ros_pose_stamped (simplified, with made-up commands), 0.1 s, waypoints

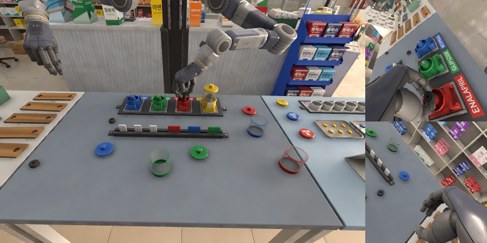R 415 -388 202, 0 0 -100, 94 33 0, 27, tips 15 26 125, 24 68 126, 6 67 125, -10 40 66, -21 39 60. L 357 51 76, 0 0 -100, -14 99 0, 17, tips 17 -32 123, 23 -64 125, 5 -62 124, -10 -41 58, -21 -40 53. Base. Camera 982 36 445, -77 1 -64, 0 100 2
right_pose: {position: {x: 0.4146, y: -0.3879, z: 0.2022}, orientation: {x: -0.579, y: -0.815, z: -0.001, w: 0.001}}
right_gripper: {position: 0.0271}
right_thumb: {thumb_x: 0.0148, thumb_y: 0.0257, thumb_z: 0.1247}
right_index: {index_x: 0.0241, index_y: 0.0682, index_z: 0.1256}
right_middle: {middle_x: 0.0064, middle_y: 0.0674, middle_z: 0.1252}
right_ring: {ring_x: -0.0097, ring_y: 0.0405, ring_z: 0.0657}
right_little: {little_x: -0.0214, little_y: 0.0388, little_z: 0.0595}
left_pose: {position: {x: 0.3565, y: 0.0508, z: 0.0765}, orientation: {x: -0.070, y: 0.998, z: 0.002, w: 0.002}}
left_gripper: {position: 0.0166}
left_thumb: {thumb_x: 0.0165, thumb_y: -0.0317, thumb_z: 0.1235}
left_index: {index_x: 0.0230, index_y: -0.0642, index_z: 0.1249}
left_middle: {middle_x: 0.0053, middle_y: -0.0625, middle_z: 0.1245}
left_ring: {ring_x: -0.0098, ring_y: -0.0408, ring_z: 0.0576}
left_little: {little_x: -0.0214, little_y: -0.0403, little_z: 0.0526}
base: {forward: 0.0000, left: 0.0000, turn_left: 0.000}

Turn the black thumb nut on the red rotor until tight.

right_pose: {position: {x: 0.4144, y: -0.3882, z: 0.2022}, orientation: {x: -0.579, y: -0.815, z: 0.001, w: 0.000}}
right_gripper: {position: 0.0267}
right_thumb: {thumb_x: 0.0150, thumb_y: 0.0257, thumb_z: 0.1247}
right_index: {index_x: 0.0240, index_y: 0.0685, index_z: 0.1255}
right_middle: {middle_x: 0.0062, middle_y: 0.0676, middle_z: 0.1260}
right_ring: {ring_x: -0.0098, ring_y: 0.0414, ring_z: 0.0651}
right_little: {little_x: -0.0211, little_y: 0.0389, little_z: 0.0590}
left_pose: {position: {x: 0.3571, y: 0.0497, z: 0.0750}, orientation: {x: 0.142, y: 0.990, z: 0.000, w: -0.001}}
left_gripper: {position: 0.0027}
left_thumb: {thumb_x: 0.0163, thumb_y: -0.0497, thumb_z: 0.1175}
left_index: {index_x: 0.0222, index_y: -0.0553, index_z: 0.1222}
left_middle: {middle_x: 0.0062, middle_y: -0.0546, middle_z: 0.1214}
left_ring: {ring_x: -0.0098, ring_y: -0.0413, ring_z: 0.0566}
left_little: {little_x: -0.0214, little_y: -0.0411, little_z: 0.0508}
base: {forward: -0.0002, left: 0.0002, turn_left: 0.000}
